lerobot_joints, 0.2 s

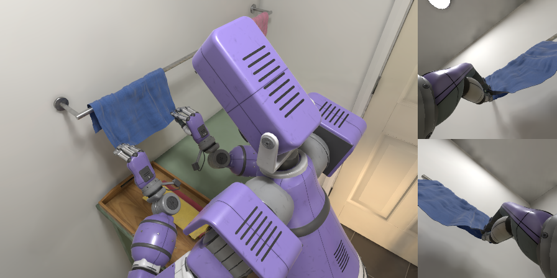R joints 32 29 -39 117 -99 -50 105, 516 -119 353, 100 -3 6, -6 0 100, 0, tips 15 40 125, 21 50 126, 4 49 126, -13 47 122. L joints 48 40 -59 117 -88 -64 106, 521 106 357, 100 -3 6, 6 0 -100, 0, tips 14 -40 125, 22 -50 126, 3 -49 127, -12 -47 121. Torso joints 483. Base. Camera -95 425 972, 48 -56 -68, -78 -63 -2
{"right_j1.pos": 31.5, "right_j2.pos": 29.3, "right_j3.pos": -39.3, "right_j4.pos": 117.4, "right_j5.pos": -98.8, "right_j6.pos": -49.7, "right_j7.pos": 105.4, "right_grip.pos": 0, "right_thumb_x.pos": 14.7, "right_thumb_y.pos": 40.4, "right_thumb_z.pos": 124.9, "right_index_x.pos": 21.4, "right_index_y.pos": 50.3, "right_index_z.pos": 125.6, "right_middle_x.pos": 4.0, "right_middle_y.pos": 48.5, "right_middle_z.pos": 126.1, "right_ring_x.pos": -12.6, "right_ring_y.pos": 47.3, "right_ring_z.pos": 121.8, "left_j1.pos": 47.5, "left_j2.pos": 39.6, "left_j3.pos": -59.1, "left_j4.pos": 117.2, "left_j5.pos": -88.2, "left_j6.pos": -64.1, "left_j7.pos": 105.7, "left_grip.pos": 0, "left_thumb_x.pos": 14.4, "left_thumb_y.pos": -40.4, "left_thumb_z.pos": 125.1, "left_index_x.pos": 21.9, "left_index_y.pos": -50.5, "left_index_z.pos": 125.7, "left_middle_x.pos": 3.4, "left_middle_y.pos": -49.2, "left_middle_z.pos": 126.6, "left_ring_x.pos": -12.4, "left_ring_y.pos": -46.9, "left_ring_z.pos": 121.2, "t1.pos": 483.0, "forward.pos": 0.0, "left.pos": 0.0, "turn_left.pos": 0.0}

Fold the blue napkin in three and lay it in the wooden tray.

{"right_j1.pos": 28.9, "right_j2.pos": 29.1, "right_j3.pos": -37.2, "right_j4.pos": 122.8, "right_j5.pos": -90.7, "right_j6.pos": -47.0, "right_j7.pos": 96.6, "right_grip.pos": 0, "right_thumb_x.pos": 16.9, "right_thumb_y.pos": 57.0, "right_thumb_z.pos": 118.5, "right_index_x.pos": 20.0, "right_index_y.pos": 40.3, "right_index_z.pos": 121.9, "right_middle_x.pos": 4.4, "right_middle_y.pos": 43.9, "right_middle_z.pos": 123.7, "right_ring_x.pos": -12.6, "right_ring_y.pos": 47.2, "right_ring_z.pos": 121.8, "left_j1.pos": 46.1, "left_j2.pos": 40.7, "left_j3.pos": -58.0, "left_j4.pos": 122.1, "left_j5.pos": -81.8, "left_j6.pos": -63.1, "left_j7.pos": 99.8, "left_grip.pos": 0, "left_thumb_x.pos": 16.3, "left_thumb_y.pos": -58.0, "left_thumb_z.pos": 119.0, "left_index_x.pos": 19.7, "left_index_y.pos": -41.2, "left_index_z.pos": 121.9, "left_middle_x.pos": 4.4, "left_middle_y.pos": -42.2, "left_middle_z.pos": 122.9, "left_ring_x.pos": -12.4, "left_ring_y.pos": -47.7, "left_ring_z.pos": 121.1, "t1.pos": 483.0, "forward.pos": -0.1, "left.pos": -0.1, "turn_left.pos": 0.0}
